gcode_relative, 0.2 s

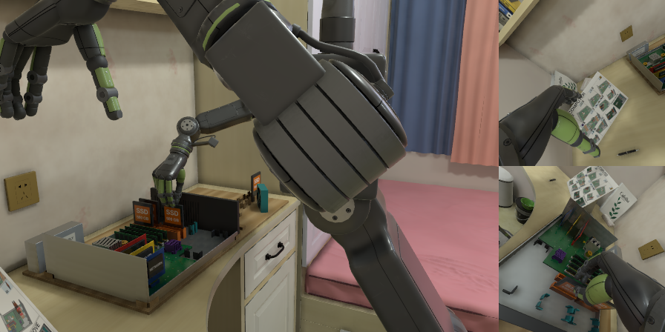R 491 -235 121, 1 3 -100, 21 98 3, 10, tips 15 34 124, 24 60 126, 7 60 125, -10 41 60, -22 39 55. L 285 429 473, 0 -2 -100, -100 0 0, 96, tips 15 12 123, 21 -106 124, 4 -106 125, -13 -107 122, -28 -104 102. Base. Camera -54 852 531, 27 -93 -25, -96 -28 -1

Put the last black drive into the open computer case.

T1 G91 G1 X-8.6 Y-25.7 Z18.4 A-0.1 B0.1 C-6.0 S10.4
T2 G91 G1 X0.3 Y0.5 Z-0.2
